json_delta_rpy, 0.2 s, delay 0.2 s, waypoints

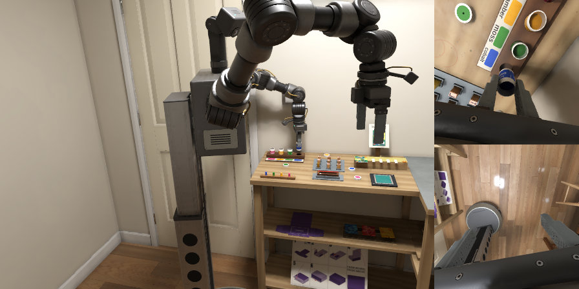R 440 -456 1334, 0 0 -100, 0 -100 0, 110. L 446 599 946, 0 0 -100, 2 100 0, 27. Base. Camera 116 -1307 1611, -7 94 -32, 100 5 -8

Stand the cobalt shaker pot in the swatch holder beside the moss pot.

{"right": {"position": {"x": 0.7, "y": 0.1, "z": 0.2}}, "left": {"position": {"x": 0.0, "y": -1.1, "z": -29.3}, "rotation": {"roll": 0.0, "pitch": 0.1, "yaw": -0.1}, "grip": 0.21}, "base": {"forward": -0.2, "left": 0.0, "turn_left": -0.1}}
